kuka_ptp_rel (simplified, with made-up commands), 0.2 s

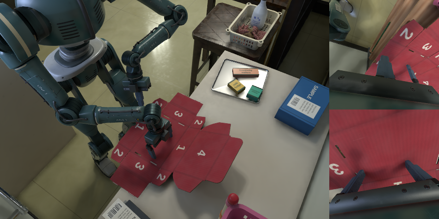R joints 29 -1 -42 71 14 -86 32, 476 -24 736, 14 2 -99, -12 99 0, 110. L joints 35 37 -91 125 15 -75 28, 283 57 780, 34 -22 -91, 87 45 22, 0. Torso joints 433. Base. Camera 866 -389 1734, -41 41 -81, 75 66 -4

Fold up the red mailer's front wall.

L: PTP_REL {A1 -3.57, A2 -3.72, A3 -1.46, A4 -6.78, A5 -4.38, A6 2.46, A7 1.73}
